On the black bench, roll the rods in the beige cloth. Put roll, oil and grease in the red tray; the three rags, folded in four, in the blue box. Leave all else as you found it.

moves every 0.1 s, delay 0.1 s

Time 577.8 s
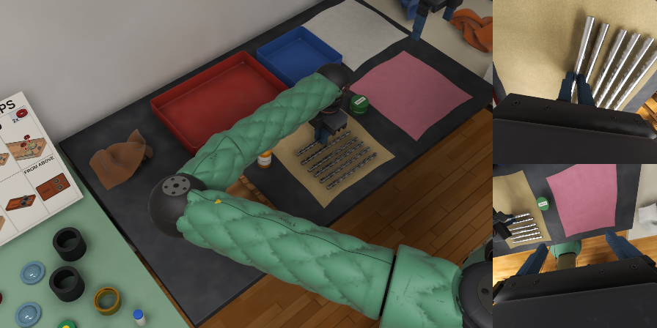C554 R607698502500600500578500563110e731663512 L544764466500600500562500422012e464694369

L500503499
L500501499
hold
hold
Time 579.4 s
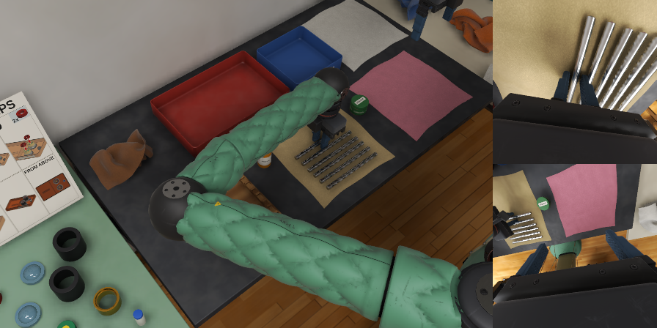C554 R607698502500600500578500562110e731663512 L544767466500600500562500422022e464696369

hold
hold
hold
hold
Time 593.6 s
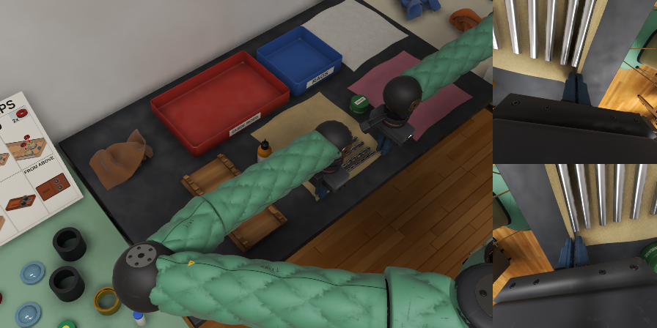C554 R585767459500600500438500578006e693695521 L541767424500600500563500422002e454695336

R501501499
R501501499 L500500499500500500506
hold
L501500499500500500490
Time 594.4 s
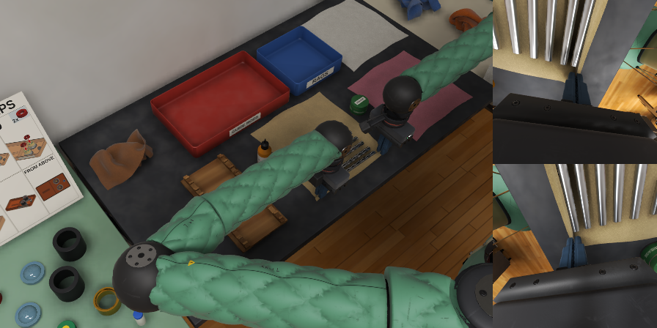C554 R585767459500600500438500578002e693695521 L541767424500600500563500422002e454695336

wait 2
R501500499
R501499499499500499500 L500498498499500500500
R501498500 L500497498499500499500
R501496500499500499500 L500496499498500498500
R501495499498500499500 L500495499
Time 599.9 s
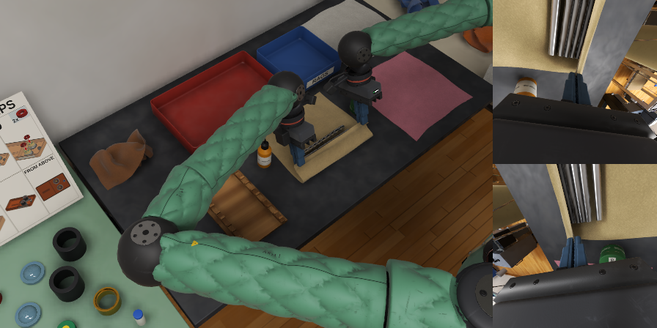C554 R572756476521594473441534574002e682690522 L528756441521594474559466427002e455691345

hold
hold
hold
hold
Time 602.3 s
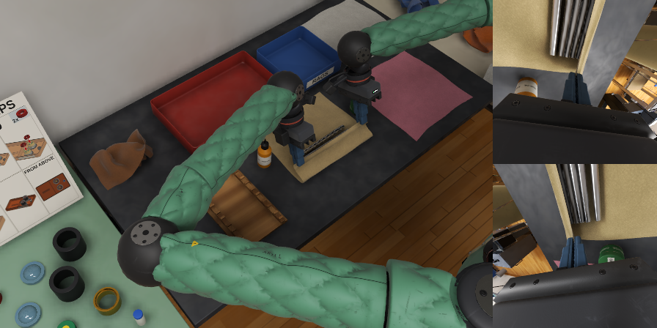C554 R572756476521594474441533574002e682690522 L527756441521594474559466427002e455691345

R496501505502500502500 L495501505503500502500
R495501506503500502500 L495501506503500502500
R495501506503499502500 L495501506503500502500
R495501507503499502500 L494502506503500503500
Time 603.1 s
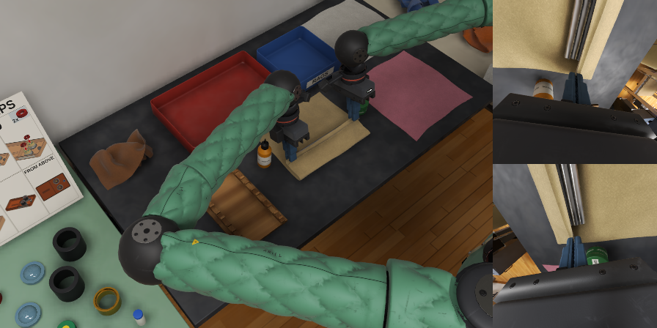C554 R567759482515597482439523576002e681691522 L523759447515597482561476424002e456692346

R497505504503500502500 L496505504502500503500
R497506504503500502500e495501500 L496505504502500503500
R497505504502500502500 L497505504502500502500
R498503504502500502500 L497504503502500501500
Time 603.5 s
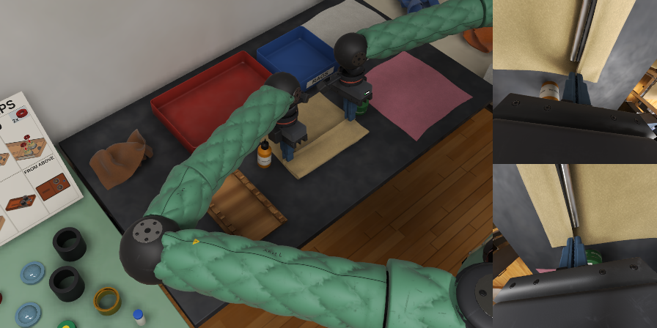C554 R565762484512598485439519577002e681691522 L521761449512598484562480424002e456692346

R499502502 L498502501502500501500
R499501501 L499500500
R500499500501500500500 L499500500
hold
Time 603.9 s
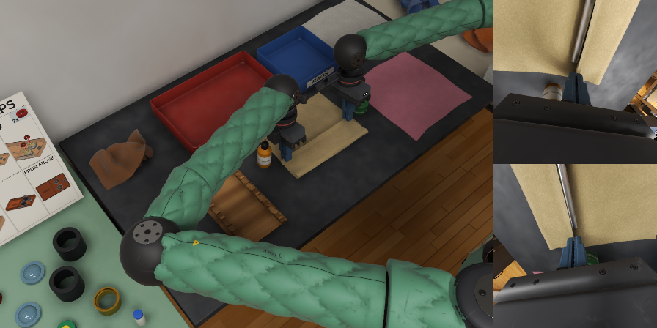C554 R565763485511598486438517577002e681691522 L520763450511598487562482423002e456693346

hold
hold
hold
hold
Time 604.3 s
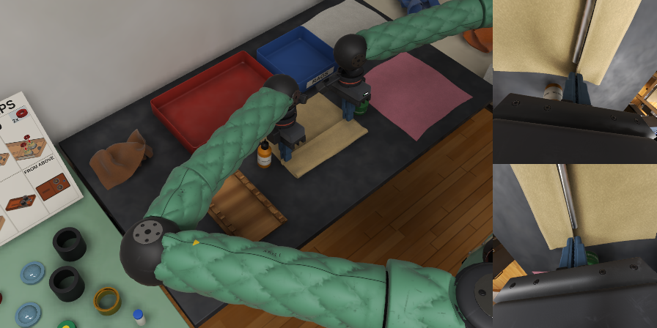C554 R565763485511599487438517577002e681691522 L520763450511598487562482423002e456693346

hold
hold
hold
hold
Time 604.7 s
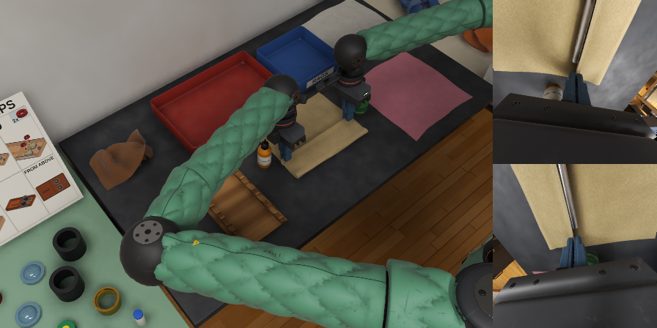C554 R565763485511599487438517577002e681691522 L520763450511598487562482423002e456693346

hold
hold
hold
hold
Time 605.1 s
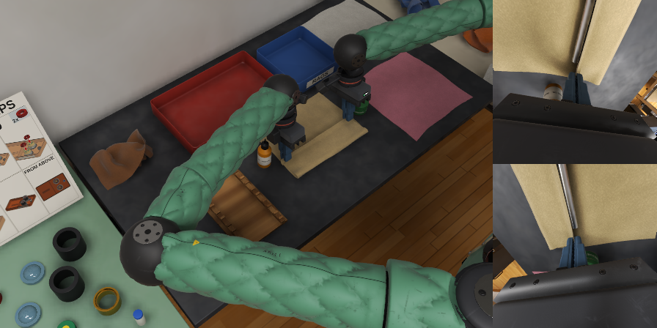C554 R565763485511599487438517577002e681691522 L520763450511598487562482423002e456693346

hold
R500499500500500500524 L500498499500500501524
R499498501 L499498500
R499498502 L498498502e501499505
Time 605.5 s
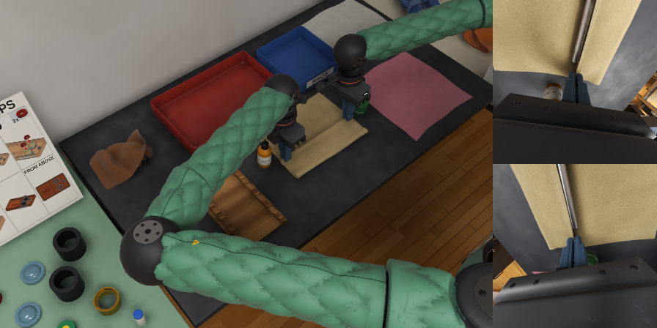C554 R564763486511599486438517577010e681691522 L520763450511599487562483423012e456693346

R498497502 L498497503e502500507
R498498502 L499497502e502500507
R499498501
R500498500 L500499500
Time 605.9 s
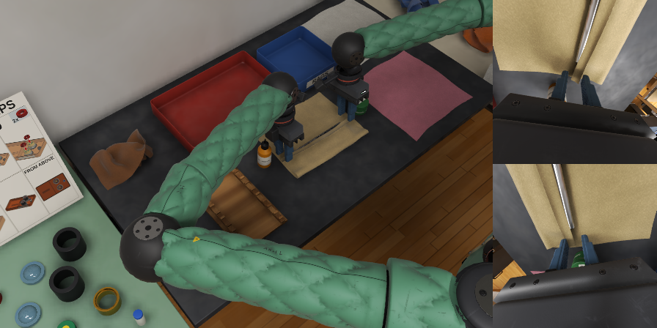C554 R564763487511599487438517577026e680691522 L519763452511599486562483423026e456692347

hold
hold
hold
R500496499501500500540 L501496499501500500540
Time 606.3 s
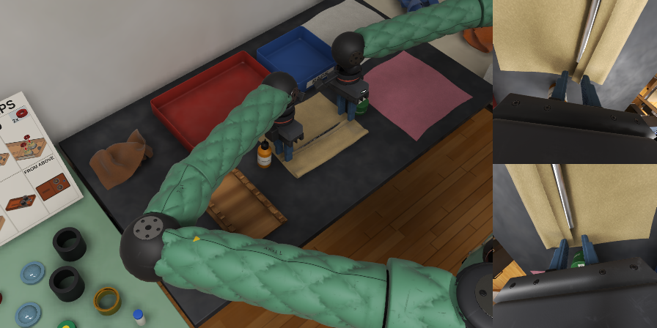C554 R564762487511599487438517577026e680691522 L519763452511599486562483423026e456691347

R500493499502500501540 L501493499502500501540
R500489498503500503540 L501488499503500502540
R500486497504500503531 L503485499504500503537
R499488490504500503500 L509488499504500504500
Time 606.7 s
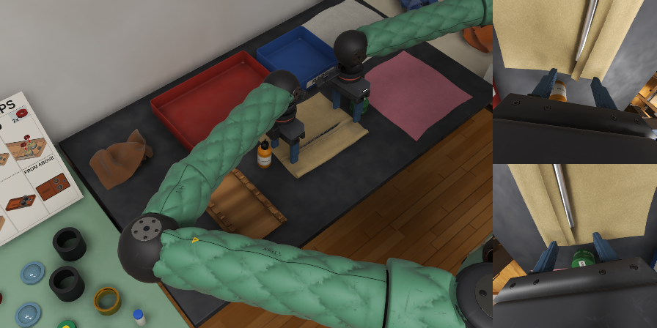C554 R563759487508599490438513577074e681690522 L519759452509599490562487423066e456690346

R498493484504500504500 L516493499504500504500
R497497480505501504500 L521497499504501503500
R497500480504501503500 L522500499504501503500
R497501480503500502500 L520501499503500503500
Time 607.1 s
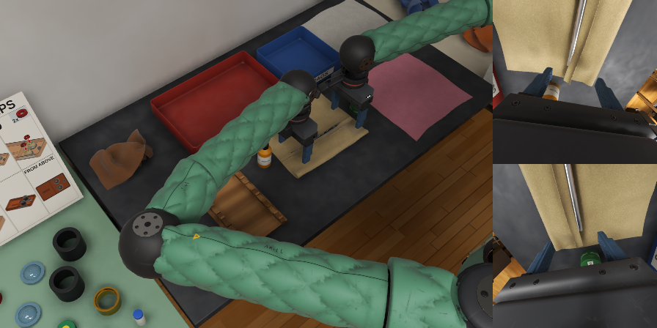C554 R562757480503600497438504579082e680688522 L526757452503600496562495422082e456689348

R498500483503500502500 L516500499503500502500
R499500488 L511499499
R500499492501500501500e495500500 L507499498501501501500
L503499499
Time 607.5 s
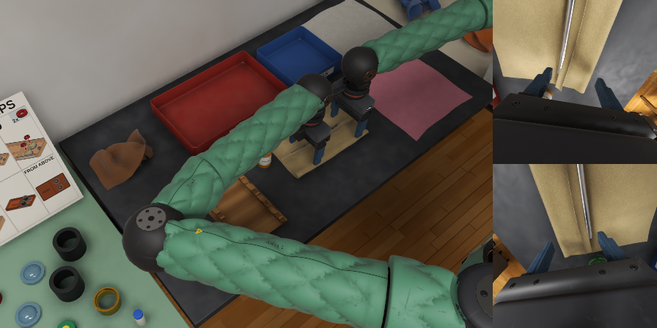C554 R561758474500600500438500579082e677689522 L532758451500600500562499421082e457690351

R500498499
R500499499
hold
R500499499500500500505 L501499499500500500505
R500500499 L501500499
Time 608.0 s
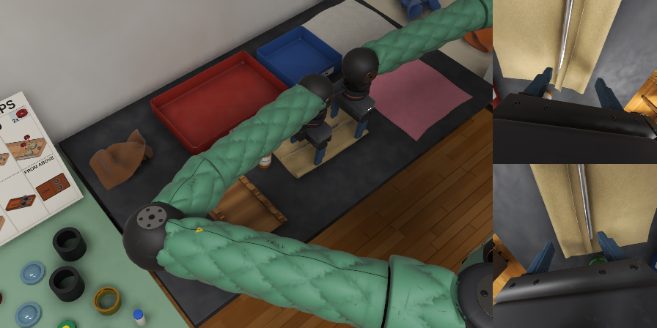C554 R561758474500600500438500579082e676688522 L532758451500600500561500421082e457690351

R501502499 L501502499
R501505499 L500504499
R501508499 L500507499
R500510499 L501510499
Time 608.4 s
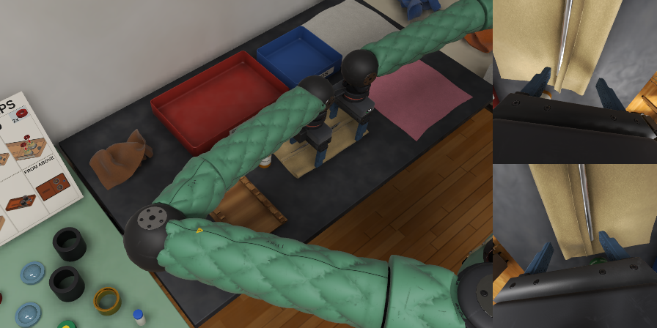C554 R561760474500600500438500579087e676690522 L532760451500600500561500421087e457691351

R500511499 L501511499e502506504
R501510499 L500511500
R501509499500501500500 L500509500
R501506499 L501506499
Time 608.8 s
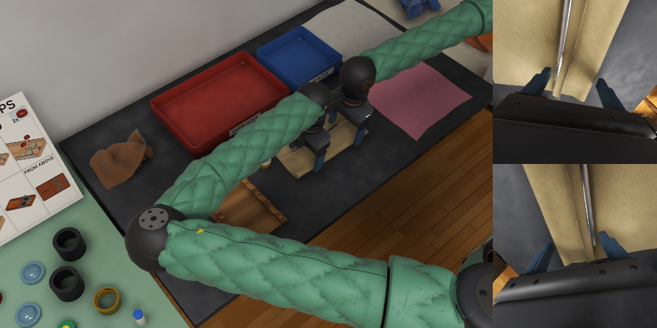C554 R561765474500600500438500579087e676692522 L532765452500600500561500421087e457692352

R501503498 L501503498
hold
R500499499
hold
hold
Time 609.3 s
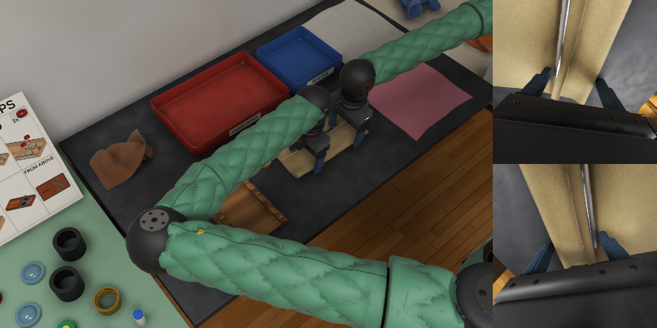C554 R561766474500600500439500579087e676693522 L533766451500600500561500421087e457694352

R501499499500500500488 L500499500500500500488
hold
L501498499
R500498499
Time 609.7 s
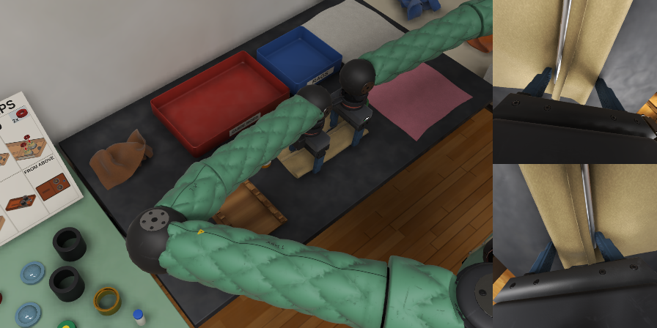C554 R561767474500600500439500579075e676693522 L532767452500600500561500421075e458694352

hold
hold
hold
hold
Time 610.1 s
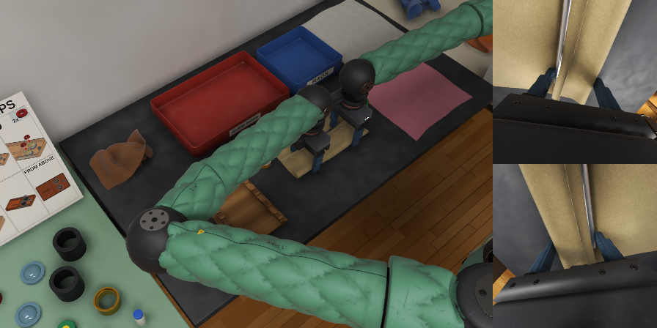C554 R561766474500600500439500579075e676693522 L532766451500600500561500421075e458694352

R501499499500500500489 L501499499501500500489
R501499498 L501499498
L501499498500500500500
R501498498
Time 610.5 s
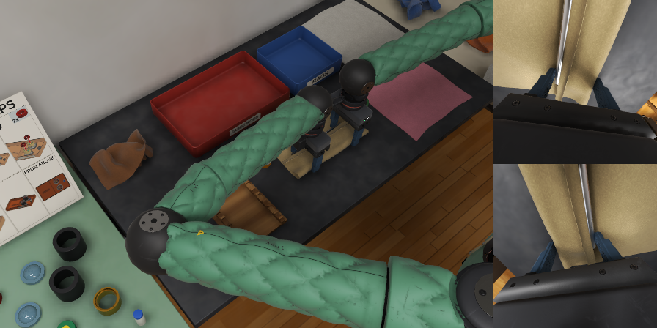C554 R561766473500600500439500579071e676693522 L533766451500600500561500421071e457694351

L501499499
hold
hold
hold
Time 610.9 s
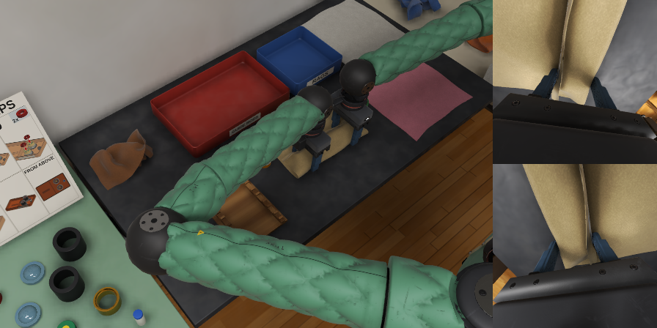C554 R561766473500600500439500579064e676693522 L533766451500600500561500421064e457694351

hold
hold
hold
hold
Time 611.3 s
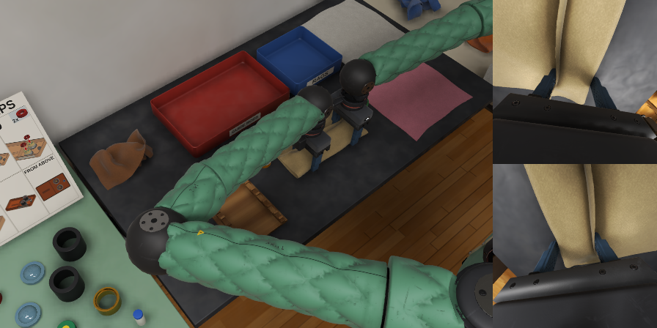C554 R561766473500600500439500579064e676693522 L533766451500600500561500421064e457694351

hold
hold
hold
hold
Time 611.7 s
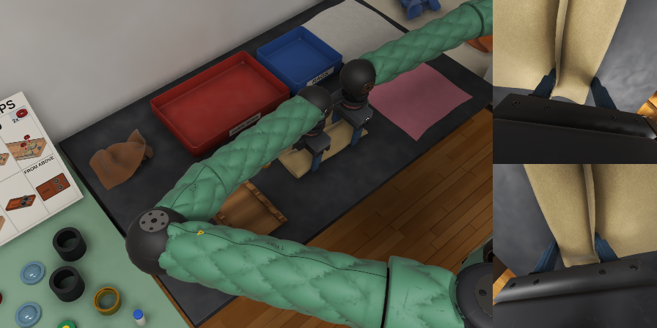C554 R561766473500600500439500579064e676693522 L533766451500600500561500421064e457694351

hold
hold
hold
hold
